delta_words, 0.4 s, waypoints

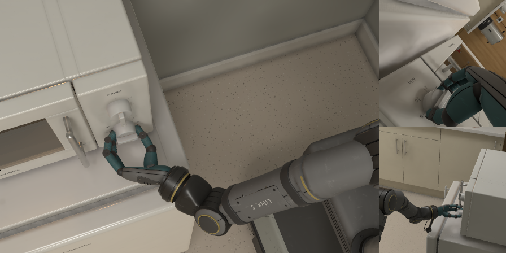R -90 894 309, -34 0 94, -94 6 -34, 31, tips 14 16 104, 18 59 105, 4 59 105. Camera 990, 3 94 34, 100 -3 0

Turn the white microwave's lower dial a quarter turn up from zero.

R right 1 down 2 tipaway 0 close 15t507527491i499481494m500490496
